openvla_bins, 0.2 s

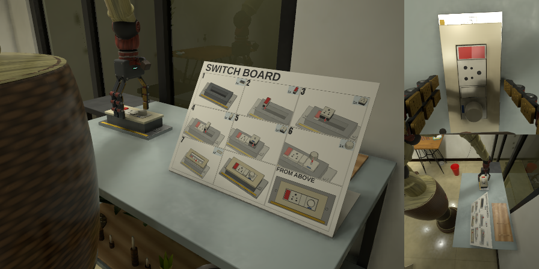R -239 -83 1111, 0 93 37, 58 -30 76, 110. Base. Camera 399, 0 -93 -37

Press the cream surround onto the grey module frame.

128 128 128 128 128 128 212 128 128 128
